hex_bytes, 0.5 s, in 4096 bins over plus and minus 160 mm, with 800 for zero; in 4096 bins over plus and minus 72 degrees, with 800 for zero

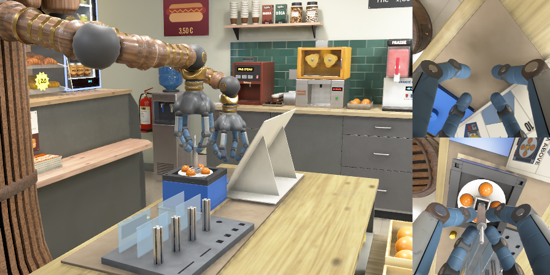R -39 290 1429, 0 100 0, 58 0 -81, 27, tips 0 -24 179, 23 0 178, 0 23 179, -23 0 178. L 91 406 1797, 0 100 0, 41 1 91, 54, tips 0 36 179, 37 0 179, 0 -37 179, -36 0 179. Base. Camera 493, 0 18 98, 100 1 0

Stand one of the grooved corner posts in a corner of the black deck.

8097FF802807806252DE980080D80A800800800800800800800800800800800800800800800B98800800800800800800800800800800800800800800800
